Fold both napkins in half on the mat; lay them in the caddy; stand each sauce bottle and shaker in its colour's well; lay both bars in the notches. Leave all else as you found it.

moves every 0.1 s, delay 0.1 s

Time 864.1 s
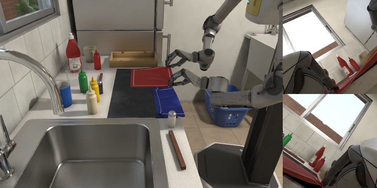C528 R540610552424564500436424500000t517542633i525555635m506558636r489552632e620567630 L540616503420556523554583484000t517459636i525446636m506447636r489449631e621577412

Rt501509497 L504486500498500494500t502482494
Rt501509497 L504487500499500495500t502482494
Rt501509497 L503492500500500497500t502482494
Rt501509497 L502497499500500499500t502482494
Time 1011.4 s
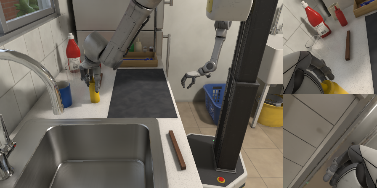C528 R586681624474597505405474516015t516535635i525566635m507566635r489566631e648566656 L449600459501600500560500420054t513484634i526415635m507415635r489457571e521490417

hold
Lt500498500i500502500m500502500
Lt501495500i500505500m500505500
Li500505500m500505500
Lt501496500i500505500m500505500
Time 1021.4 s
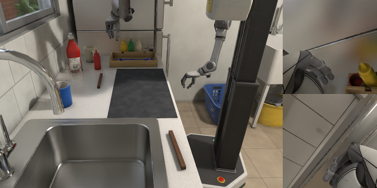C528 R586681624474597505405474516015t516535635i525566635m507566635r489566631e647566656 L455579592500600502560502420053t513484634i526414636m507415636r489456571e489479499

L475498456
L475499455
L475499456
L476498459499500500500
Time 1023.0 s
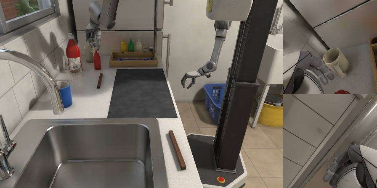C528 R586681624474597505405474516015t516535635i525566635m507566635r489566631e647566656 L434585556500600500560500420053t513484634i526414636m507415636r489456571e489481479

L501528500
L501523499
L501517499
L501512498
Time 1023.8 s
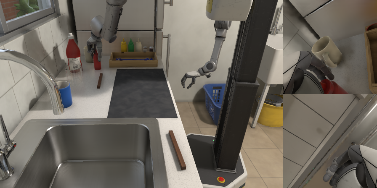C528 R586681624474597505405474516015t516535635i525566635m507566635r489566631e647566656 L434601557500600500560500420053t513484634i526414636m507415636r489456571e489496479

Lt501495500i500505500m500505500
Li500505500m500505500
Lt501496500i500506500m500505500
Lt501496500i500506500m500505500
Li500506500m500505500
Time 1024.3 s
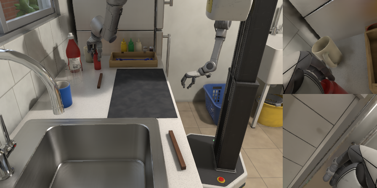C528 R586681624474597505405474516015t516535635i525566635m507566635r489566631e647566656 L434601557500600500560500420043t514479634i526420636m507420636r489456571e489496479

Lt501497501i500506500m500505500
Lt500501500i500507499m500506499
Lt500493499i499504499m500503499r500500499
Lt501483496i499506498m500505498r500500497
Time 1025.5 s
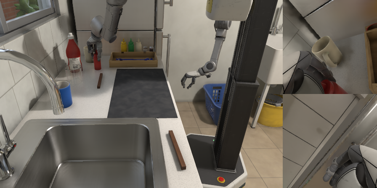C528 R586681624474597505405474516015t516535635i525566635m507566635r489566631e647566656 L434600557500600500560500420033t514475634i525426636m506426635r489456564e489496479

L506472511t501478494
L511472522t501478494r500499498
L516479534t501478494e499480527
L518489542t501478494r499499499e499491535
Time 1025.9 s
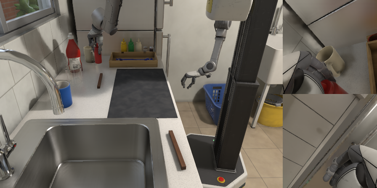C528 R586681624474597505405474516015t516535635i525566635m507566635r489566631e647566656 L436590562500600500560501420033t514475634i525426636m506426635r489455561e489487481

L519494545t501478494
L520493545t501478494
L520493543500500500500t501478494
L520493543t501478494
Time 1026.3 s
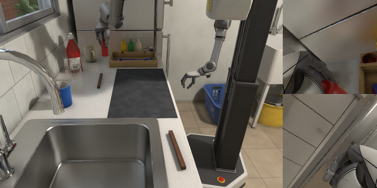C528 R586681624474597505405474516015t516535635i525566635m507566635r489566631e647566655 L444587581500600500560500420033t514475634i525426636m506426635r488454560e489484495

L520492544t501478494m500510497
L520493543t501478494e509497541
L518494541t501478494
L517496536t501478494
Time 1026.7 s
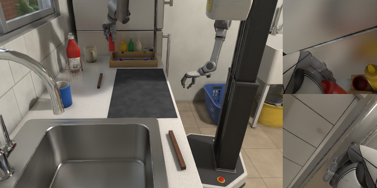C528 R586681624474597505405474516015t516535635i525566635m507566635r489566631e647566655 L452584601500600500560500420033t514475634i525426636m506426635r488454560e491483512

L512502524t500478494
L506509510t500478494e501519506
L502507502t500478494
Lt500478494
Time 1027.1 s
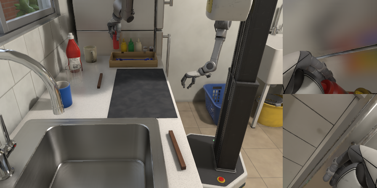C528 R586681624474597505405474516015t516535635i525566635m507566635r489566631e647566656 L457586613500600500560500420033t514475634i525426636m506426635r488454560e494486521

Lt500478494i499512497
Lt500478494
Lt500478494
Lt500478494
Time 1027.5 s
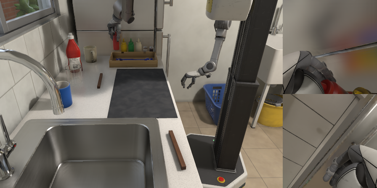C528 R586681624474597505405474516015t516535635i525566635m507566635r489566631e647566655 L457587613500600500560500420033t514475634i526426636m506426635r488454560e494488521

L500502500t500478494
L499508503498500499500t500478494e504511510
L500512504t500478494e505513512
L501512503499500500500t500478494e504513509
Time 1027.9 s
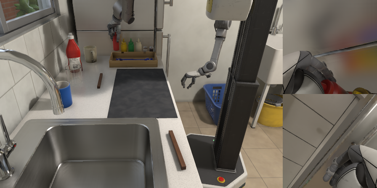C528 R586681624474597505405474516015t516535635i525566635m507566635r489566631e647566655 L456588614501600499560498420033t514475634i526426636m506426635r488454560e495490522

L501512500t500478494e503512506
L502512498500500500500t500478494e503511503
L501512498t500478494
L500512498t500478494
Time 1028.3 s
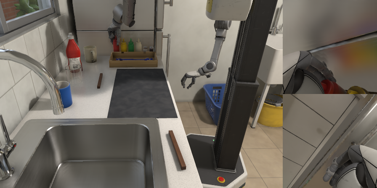C528 R586681624474597505405474516015t516535635i525566635m507566635r489566631e647566655 L456595615501600497560497420033t514475634i526426636m506426635r488454560e496495525

L501509498t500478494
L502504499t500478494
L502500499t500478494
Lt500478494
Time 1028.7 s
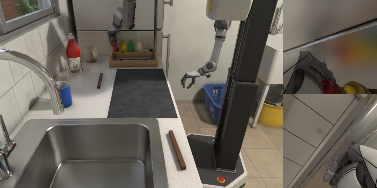C528 R586681624474597505405474516015t516535635i525566635m507566635r489566631e647566655 L456599615501600498560497420033t514475634i526427636m506426635r488454560e496499525

Lt500478494
Lt500489498i499506499m500505499
Lt500499500i500500501m500501500
Lt500501500i500499500m500499500
hold
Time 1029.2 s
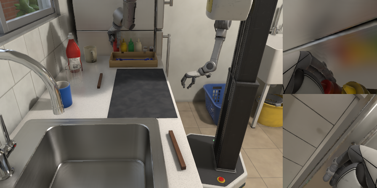C528 R586681624474597505405474516015t516535635i525566635m507566635r489566631e647566655 L456599615501600498560497420035t514477634i526426636m506425636r488454560e496499525

Li500499500m500499500
Lt500500499i500498500m500498500
Lt499504500i500495500m500495500r500500501
Lt499508500i500491500m500492500r500502505
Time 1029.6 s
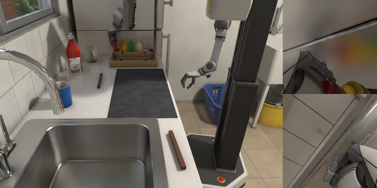C528 R586681624474597505405474516015t516535635i525566635m507566635r489566631e647566655 L456599615501600497560497420038t514478634i526424636m506424636r488454560e496499525

Lt499506500r501503507
Lt500502500r501502507
Lt500499500i499499499r500501506
Lr500500504
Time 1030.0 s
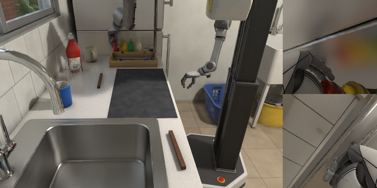C528 R586681624474597505405474516015t516535635i525566635m507566635r489566631e647566655 L456599615501600497560497420053t513484634i526416636m506416636r489456567e496499525

hold
hold
L501488498
L501475498
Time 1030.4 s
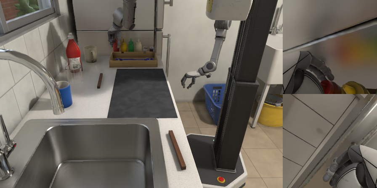C528 R586681624474597505405474516015t516535635i525566635m507566635r489566631e647566655 L456599615501600497560497420052t513483634i525416635m506416636r489457571e496499525

L501463495500499500500
L501457489500497500500t500498500i500501500m500502499e495462489
L499467473500493500500t501495500i500505500m500506499e492469477
L496484457500489500500t501492500i500508500m500509500
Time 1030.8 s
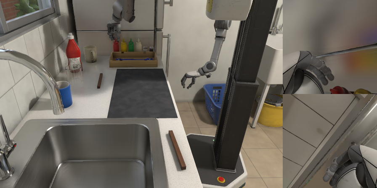C528 R586681624474597505405474516015t516535635i525566635m507566635r489566631e647566655 L456585613501600498562498421051t513483634i525416635m506416635r489456571e494487521

L495499449500486499500t501496500i500504500m500504500
L495506446500485499500t501496500i500504500m500504500
L495510447500486500500t501497500i500504500m500503500e494507460
L495511448500486500500t501496500
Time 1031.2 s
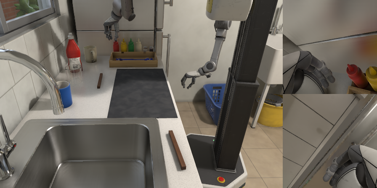C528 R586681624474597505405474516015t516535635i525566635m507566635r489566631e647566656 L454582593501600498576498435037t514476634i525423635m506423635r489456571e489485502

L496510448500486500500t500498500i501500500m500501500
L496509448500486500500t501491498i500503499m500504499r500500498e499507462
L495511447500485499500t500501500i500499500m501500500r500500501e500506466
L495511447500485500500t500494499i499503500m500503499r500500499e502507467
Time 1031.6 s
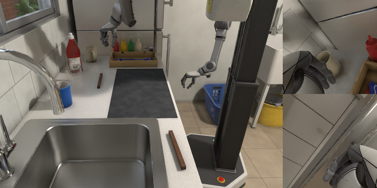C528 R586681624474597505405474516015t516535635i525566635m507566635r489566631e648566656 L452586571500600499588499452029t515471634i526426635m506427635r489456571e489488484

L495510448500486500500t499503501i500500501m500498501r500500501
L495509448500486500500
L495509448499486500500e507507468
L495510448499486500500e508505470
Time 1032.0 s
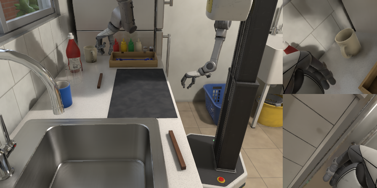C528 R586681624474597505405474516015t516535635i525566635m507566635r489566631e647566656 L449591548501600500596499473028t515471634i525427636m507427635r489457571e491492467

L496510449500486500500e509503471
L496510449500486500500e510505471
L495508451500486501500e510503474
L496509456500488501500
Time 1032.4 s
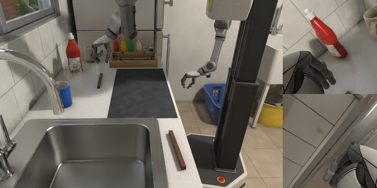C528 R586681624474597505405474516015t516535635i525566635m507566635r489566631e647566655 L447595526500600500600500494030t515472634i525427636m507426636r489457571e495494454

L497509470500492500500
L499512483500495500500
L500507493
L501502498
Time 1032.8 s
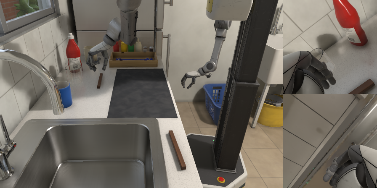C528 R586681624474597505405474516015t516535635i525566635m507566635r489566631e647566655 L446600512500600501600500508030t515472634i525427636m507426636r489457571e499497447

hold
hold
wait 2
L501499501
hold
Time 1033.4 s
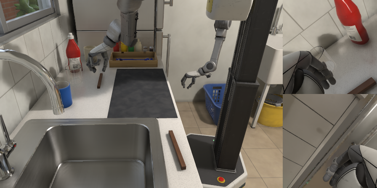C528 R586681624474597505405474516015t516535635i525566635m507566635r489566631e647566655 L446601511500600500600500508030t515472634i525427636m507426636r489457571e499497446

hold
hold
L501509500
L501519501
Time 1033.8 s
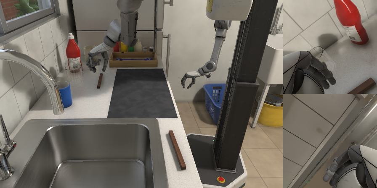C528 R586681624474597505405474516015t516535635i525566635m507566635r489566631e647566655 L446601511500600500600500508030t515472634i525427636m507426636r489457571e499497447

L501525501e498517509
L501525500500500500500
L501520499
L501515500
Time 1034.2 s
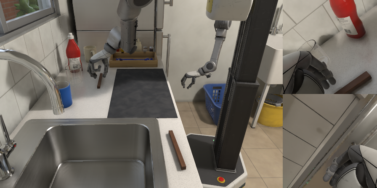C528 R586681624474597505405474516015t516535635i525566635m507566635r489566631e647566655 L446611512500600500600500508030t515472634i525427636m507426636r489457571e498504450

L501507500
hold
hold
Lt500498500i500502500m500502500
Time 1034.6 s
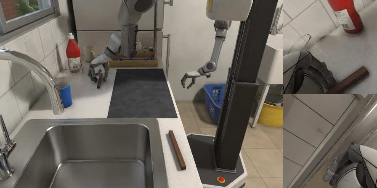C528 R586681624474597505405474516015t516535635i525566635m507566635r489566631e647566655 L446615512500600500600500508030t515472634i525427636m507426636r489457571e498508450

Lt501495500i500506500m500506500
hold
Lt501496500i500506500m500506500
Lt501496500i500506500m500506500
Li500506500m500506500
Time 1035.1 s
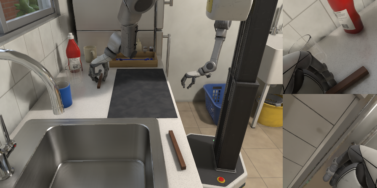C528 R586681624474597505405474516015t516535635i525566635m507566635r489566631e647566655 L446615512500600500600500508018t516467634i525433636m507432636r489457571e498508450

Lt501496500i500506499m500506499
Lt500501500i500501499m500506499
Lt501494498i499504498m500503498
Lt502482494i498508497m499506496r500500497
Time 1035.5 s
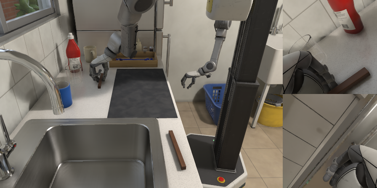C528 R586681624474597505405474516015t516535635i525566635m507566635r489566631e647566655 L446615512500600500600500508012t516466635i526438635m507439636r489457571e498508450

Lt503472489i498512496m499510494
Lt503472489i498513495m499512494r500500497
Lt503473489r500500497
Lt502474490i497514495r500500497
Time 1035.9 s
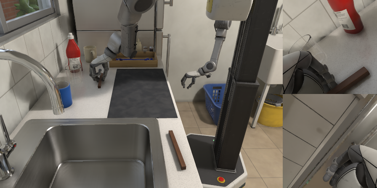C528 R586681624474597505405474516015t516535635i525566635m507566635r489566631e647566655 L446615512500600500600500508008t516463634i526439635m506439635r489456568e498508450

Lt502474490r500500497
Lt502474490r500499497
Lt502474489r500499497
L501498499t502474489r500499497
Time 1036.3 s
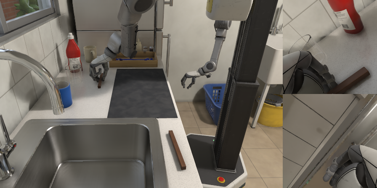C528 R586681624474597505405474516015t516535635i525566635m507566635r489566631e647566655 L446615512500600500600500508008t516463634i526439636m506439635r489456564e498508450

L501488499t502474489r500499498
L502477502t502474490i497514494
L505472513t502474490r500498499e495479504
L510472527t502474490e491481515
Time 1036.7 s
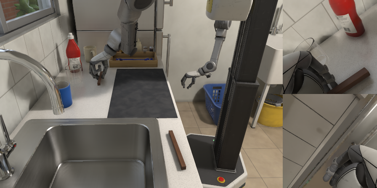C528 R586681624474597505405474516015t516535635i525566635m507566635r489566631e647566655 L446610512500600500600500508008t516463634i526439636m506439635r489455561e498505449

L513479539499501500500t502474489e489490525
L515487547t502474489e489499531
L517492549500501499500t502474489e489502536
L517492548t502474489e490502538
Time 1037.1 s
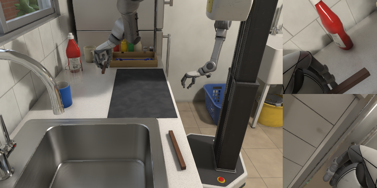C528 R586681624474597505405474516015t516535635i525566635m507566635r489566631e647566656 L451601528500600500600500507008t516463634i526439635m506439635r489453560e494500458

L517491548500502500500t502474489e492502537
L517492548t502474490e494503538
L516492548500501500500t502474490e495503541
L516491548500501500500t502474490e497503541
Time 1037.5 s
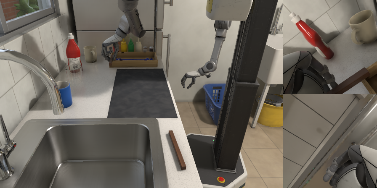C528 R586681624474597505405474516015t516535635i525566635m507566635r489566631e647566655 L457598550500600500600500505008t516463634i526439635m506439635r489453560e490501475

L517492547t502474489e499503541
L517491547500501501500t502474489e501502542
L516492545500502501500t502474489e503503541
L514494540t502474489e504503537
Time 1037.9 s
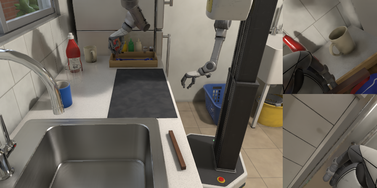C528 R586681624474597505405474516015t516535635i525566635m507566635r489566631e647566655 L464595571500600500600500504008t516463634i526439635m506439635r489453560e490502493

L510502527t502474490e504505526
L506509513t502474490
L502507504t502474490
L501502499t502474489
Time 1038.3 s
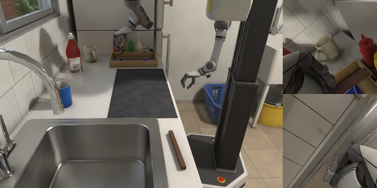C528 R586681624474597504405474516015t516535635i525566635m507566635r489566631e647566656 L468596584500600500600500503008t516463634i526439635m506439635r489453560e491504505

Lt502474489
Lt501474489
L501500499501500500500t501474489
L500507500502500500500t501474490
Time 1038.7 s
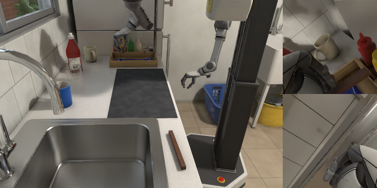C528 R586681624474597505405474516015t516535635i525566635m507566635r489566631e647566656 L468596584500600500600500503008t516463633i526439635m506439635r489453560e491505505

L500514500503500500500t501474490
L501515500t501474490
L501512499t501474489
L501510499501500500500t501474489
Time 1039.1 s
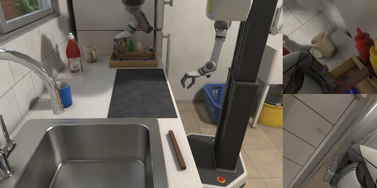C528 R586681624474597505405474516015t516535635i525566635m507566635r489566631e647566656 L468602585500600503600500503008t516463634i526439635m506439635r489453560e492510505

L501509499t501474489
L501505499t501474489
Lt501474490
Lt501474490
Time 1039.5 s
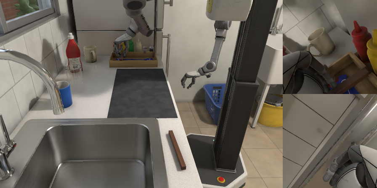C528 R586681624474597505405474516015t516535635i525566635m507566635r489566631e647566656 L468605585500600503600500503008t516463633i526439635m506439635r489453560e493513505

Lt501474490
Lt501474490
Lt500481493i497510496m500508496
Lt500494498i499503499m500502499
Lt500501500i501500500m500499500
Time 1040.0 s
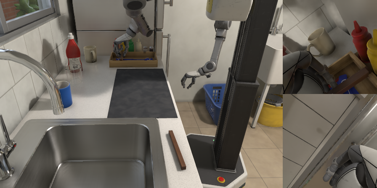C528 R586681624474597505405474516015t516535635i525566635m507566635r489566631e647566656 L468605585500600503600500503009t516463634i526439635m506439635r489453560e493513505

Li501499500
Lm500499500
Lt500500499i500499500
Lt500503500i500497500m500497500
